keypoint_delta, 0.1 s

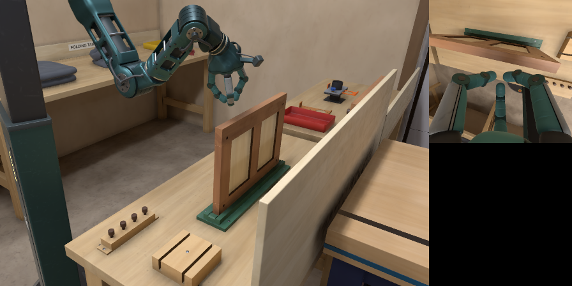R 52 307 931, 17 97 19, -81 25 -53, 15, tips 0 -18 149, 12 7 148, -14 8 148. Base. Camera 1422, 1 43 90, 100 -3 0

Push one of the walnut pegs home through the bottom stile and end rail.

R447521470508493514500499512t500495503i507504504m494503504
